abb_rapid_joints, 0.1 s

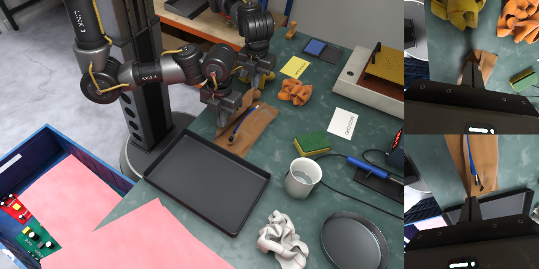R joints 1 10 -37 112 24 -103 -76, 375 -146 92, 10 0 -99, 99 0 10, 2. L joints 5 1 -38 104 -8 -105 -45, 379 59 92, 10 5 -99, 100 -1 10, 2. Torso joints 866. Base. Camera 637 -634 741, -35 51 -79, 83 56 0
T_ROB_R: MoveAbsJ [1.0,10.1,-36.6,112.0,23.8,-103.0,-75.6], vmax, fine, tool0;
T_ROB_R: g_MoveTo 2.3;
T_ROB_L: MoveAbsJ [5.0,0.9,-38.0,103.7,-7.9,-104.6,-44.6], vmax, fine, tool0;
T_ROB_L: g_MoveTo 1.9;
Set_torso [866.0];
Set_base [0.0,0.0,0.0];

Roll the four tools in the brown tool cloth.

T_ROB_R: MoveAbsJ [-0.3,11.4,-37.9,112.9,23.7,-101.5,-74.0], vmax, fine, tool0;
T_ROB_R: g_MoveTo 2.9;
T_ROB_L: MoveAbsJ [3.7,2.5,-39.3,105.3,-7.9,-102.9,-43.1], vmax, fine, tool0;
T_ROB_L: g_MoveTo 2.9;
Set_base [-0.1,0.0,0.0];
